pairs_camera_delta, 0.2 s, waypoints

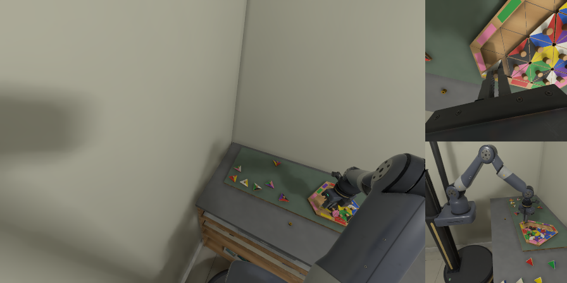R 556 310 706, -1 76 65, 99 -6 8, 10. Base. Camera 768, 0 -75 -66

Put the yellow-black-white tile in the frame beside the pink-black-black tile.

position x=+8 y=+10 z=+2 rotation rx=+0.0 ry=-2.9 rz=-2.6 grip=-10 | base forward=+0 left=+0 turn_left=+0.0
